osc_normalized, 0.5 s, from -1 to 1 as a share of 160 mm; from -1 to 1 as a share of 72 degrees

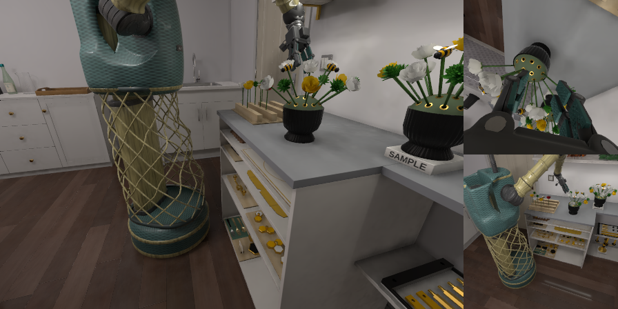R 793 -165 1138, 21 -52 -83, 82 56 -15, 53. Base. Camera 734 -1091 1146, -22 89 -40, 97 23 -1

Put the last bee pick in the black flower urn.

[-0.388, 0.498, -0.110, 0.170, -0.091, -0.394, 0.05, 0.000, 0.000, 0.000]
